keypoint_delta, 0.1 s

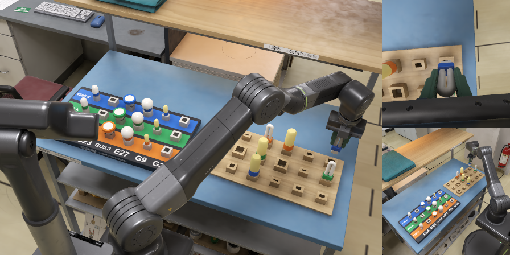R 504 1014 942, 4 99 12, 92 1 -40, 26. Base. Camera 1997, 1 71 70, 100 -1 0

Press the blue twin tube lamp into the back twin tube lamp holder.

R478460505525499498478499518 B500500500
